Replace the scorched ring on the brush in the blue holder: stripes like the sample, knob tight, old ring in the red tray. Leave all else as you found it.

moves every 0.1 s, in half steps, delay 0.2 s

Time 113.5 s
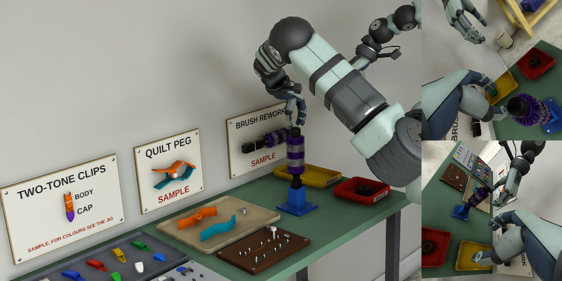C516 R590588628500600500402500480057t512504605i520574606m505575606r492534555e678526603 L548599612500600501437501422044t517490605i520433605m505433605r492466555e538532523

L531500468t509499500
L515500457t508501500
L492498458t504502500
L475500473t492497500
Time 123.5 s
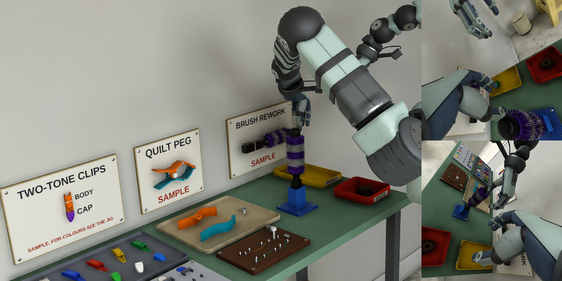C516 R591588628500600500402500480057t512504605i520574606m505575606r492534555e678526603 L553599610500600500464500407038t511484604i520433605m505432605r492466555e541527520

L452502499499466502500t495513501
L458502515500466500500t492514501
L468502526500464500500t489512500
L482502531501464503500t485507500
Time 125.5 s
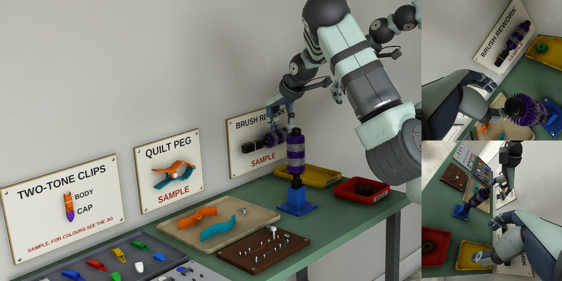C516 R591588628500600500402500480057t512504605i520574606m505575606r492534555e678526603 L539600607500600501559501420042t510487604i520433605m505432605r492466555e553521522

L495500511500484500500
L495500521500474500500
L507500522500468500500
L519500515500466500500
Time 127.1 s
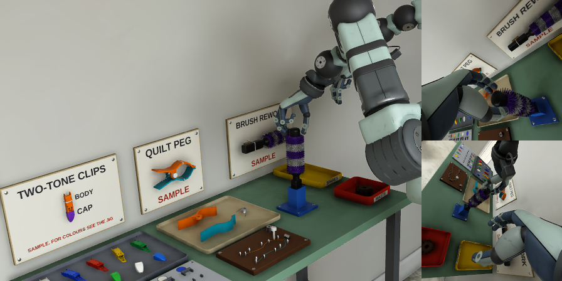C516 R590588628500600500402500480057t512504605i520574606m505575606r492534555e677526603 L546600603499600500590501457038t512486604i520436606m505436605r492466556e568522530

hold
Li500501500
L499498497501504498500t500496500i500504500m500503500
L498498499501508498500t500493500i500508500m500507500
L497498498500510500500t500490500i500510500m500510500
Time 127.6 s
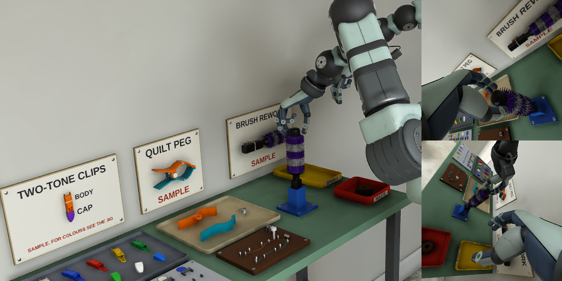C516 R590588628500600500402500480057t512504605i520574606m505575606r492534555e678526603 L547600603499600500590501457037t512485604i520436606m505436605r492466556e568522530

L498498496500510500500t500490500i500506500m500510500
L499498497500510500500t500501500i500501500m500505500
L499498497500508500500t501495499i499504499m500501499
L499498497500506500500t501483495i499510497m500506497r500500498
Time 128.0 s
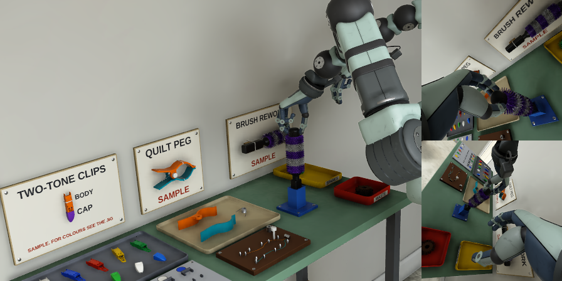C516 R590588628500600500402500480057t512504605i520574606m505575606r492534555e677526603 L546600603499600500587501451023t512479605i520444606m505444605r492466556e566521529

Lt502477493i499511497m500507497
Lt501479493m500508497r500500497
Lt502479493i498512496m500510496
Li498513496r500500498
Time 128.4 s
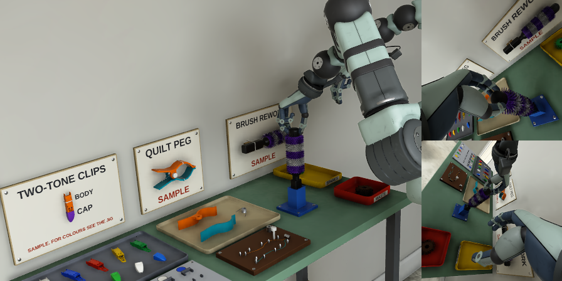C516 R590588628500600500402500480057t512504605i520574606m505575606r492534555e678526603 L546600603500600500585500447021t513478605i520445606m505444605r492466555e565521528

Lt502479493r500500498
Lt502478492r500500498
L499498497t502477492m500511496r500500498
Li497513496r500500498
Lr500500498
Lt502476491m499511495r500499498
Lt502475490i498514495r500499498
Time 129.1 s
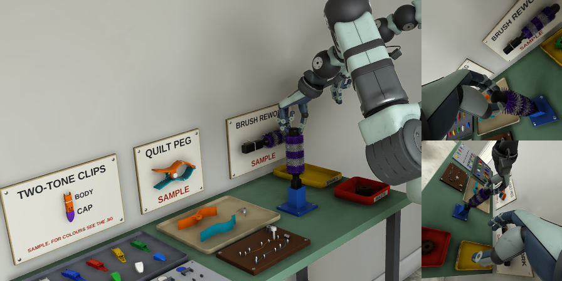C516 R591588628500600500402500480057t512504605i520574606m505575606r492534555e678526603 L546600603499600500585501447020t513478605i521445606m505445605r492466550e565521528

L499498497500518500500t502474490i498515495m499512495
L499498497500550500500r500499499
L499498494501574498500t502474490r500499499e429492452
L499498494501582498500t502473489i497516495m500513495
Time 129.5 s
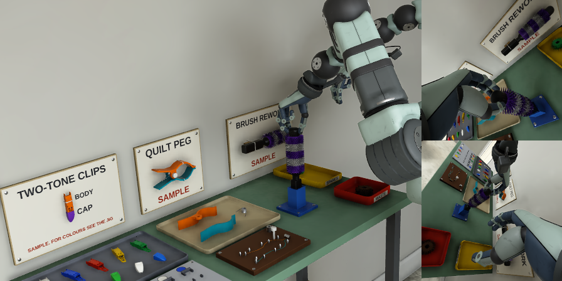C516 R591588628500600500402500480057t512504605i520574606m505575606r492534555e678526603 L547600603499600500580500440020t513477604i521445606m504445605r492465548e564521527

L499498494501582498500
L501496498500582500500
L501496498500584500500
L502496497500584500500
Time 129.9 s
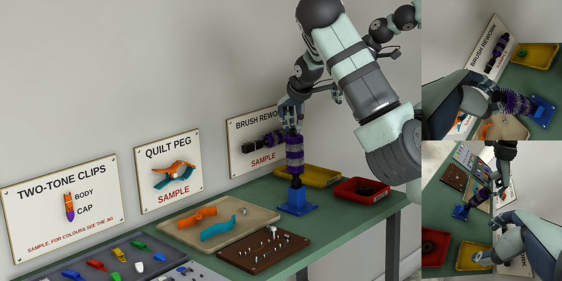C516 R590588627500600500402500480057t512504605i520574606m505575606r492534555e677526603 L546600603500600500534500406020t513477604i521445606m504445605r492464547e550520517

L501498496501584498500
L499498497501584498500
L499498497500584500500
L499498497502584501500
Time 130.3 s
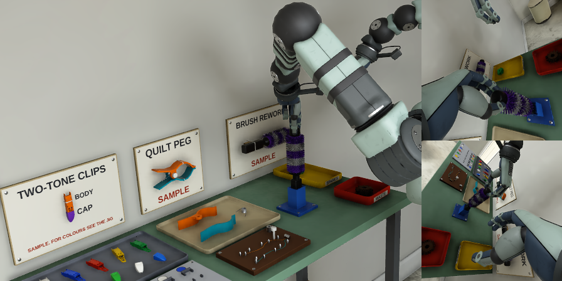C516 R591588628500600500402500480057t512504605i520574606m505575606r492534555e678526603 L547600603501600500475500403019t513477604i521445606m504445605r492464547e538524513

L501498498500584500500
L501498498500584500500
L502498497500584500500
L502498497500584500500
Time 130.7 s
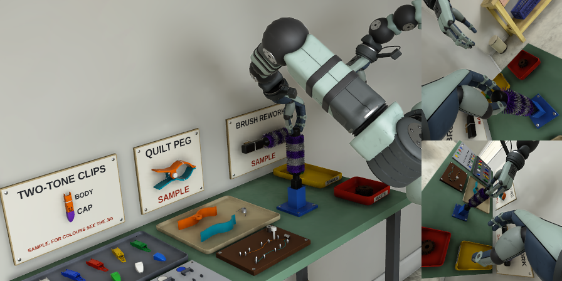C516 R590588628500600500402500480057t512504605i520574606m505575606r492534555e678526603 L546600603500600500425500434019t515477604i521445606m504446605r492464547e533531518

L501498496500566500500
L501498496500534500500t497472489i497517494m501511495
hold
Lt494473489m501510495
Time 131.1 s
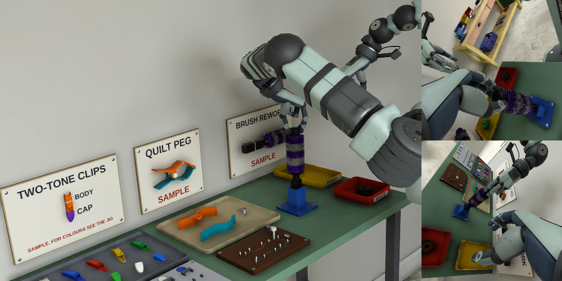C516 R590588628500600500402500480057t512504605i520574606m505575606r492534555e678526603 L547600603500600500402500480019t518477604i521445606m504447605r492464547e534541529

hold
hold
hold
L502498494
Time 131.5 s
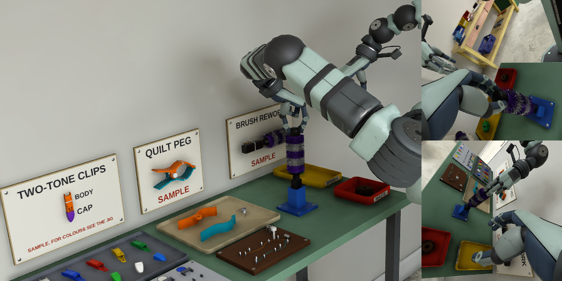C516 R590588628500600500402500480057t512504605i520574606m505575606r492534555e678526603 L547600603500600500402500480019t517477604i521445606m505446605r492464547e534541530

Lt494473489
hold
hold
Lt496486496i498508498m500506498
L502496497t501500500i500500501m500501500
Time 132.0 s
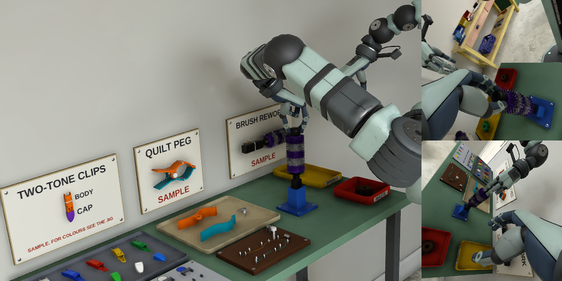C516 R590588628500600500402500480057t512504605i520574606m505575606r492534555e678526603 L547600603500600500402501480019t516477604i521445606m505446605r492464547e534540529

L502494497t501501500i500499500m500499500
L501490496
L501476496t500500499i500499499
L497458493m500499500
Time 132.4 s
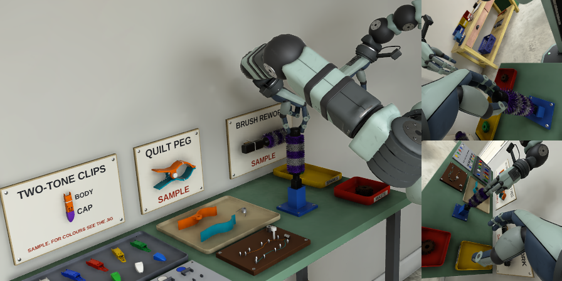C516 R590588628500600500402500480057t512504605i520574606m505575606r492534555e678526603 L547599603500600500402500480023t517480605i521444607m504445605r492464547e535540529

L491444477t499504500i500495500m500495500r500500501
L481442456t498507500i500492499m500491500r500501504
L468456430t497509500i499490499m500489500r500502505
L458474412t497510500i499490499m501488500r500502506
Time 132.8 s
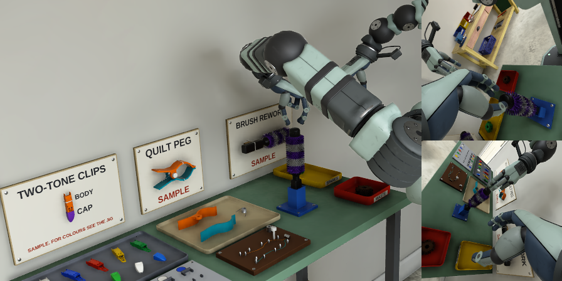C516 R591588628500600500402500480057t512504605i520574606m505575606r492534555e678526603 L546592602500600500402500481025t517480604i521442606m505443605r492464547e535538527

L455482402i499492500
L457484406m501496500r500500503
L465486423i500498500m500499500r500500502
L476490446
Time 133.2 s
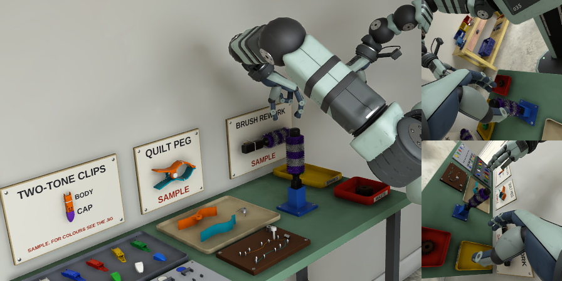C516 R590588628500600500402500480057t512504605i520574606m505575606r492534555e678526603 L539585585500600501402501480048t514491604i520431605m505430605r492466553e531530512

L489494471
hold
hold
hold
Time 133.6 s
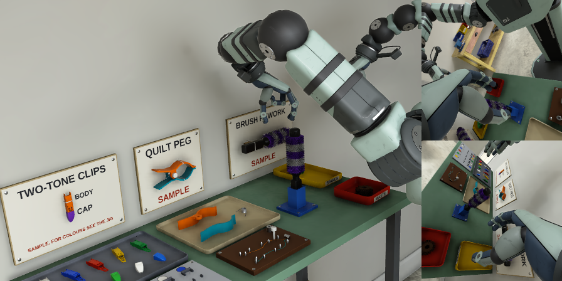C516 R590588627500600500402500480057t512504605i520574606m505575606r492534555e678526603 L533583573501600501402501481051t513492604i520429605m505429605r492466555e530526502

hold
hold
hold
hold
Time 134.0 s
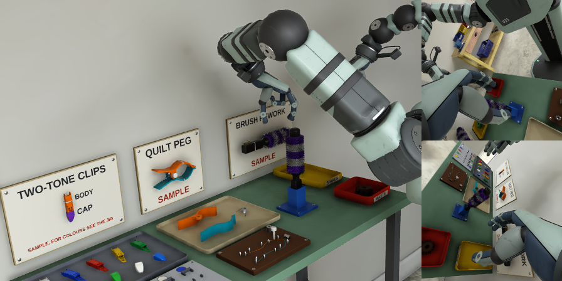C516 R590588628500600500402500480057t512504605i520574606m505575606r492534555e678526603 L533583573501600500402501481051t513492604i520429605m505429605r492466555e530526502

hold
hold
hold
hold
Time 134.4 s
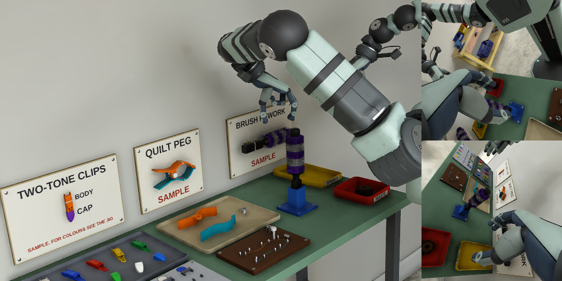C516 R590588628500600500402500480057t512504605i520574606m505575606r492534555e678526603 L533583573501600500402501481051t513492604i520429605m505429605r492466555e530526502

hold
hold
hold
hold
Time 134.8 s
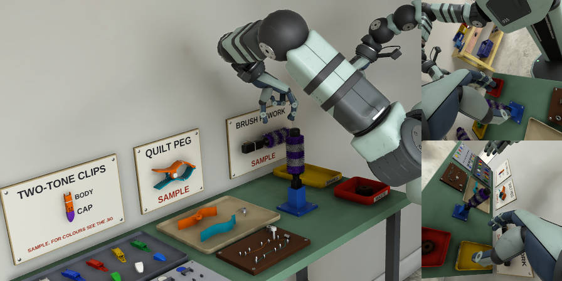C516 R590588628500600500402500480057t512504605i520574606m505575606r492534555e678526603 L533583573501600500402501481051t513492604i520429605m505429605r492466555e530526502

done
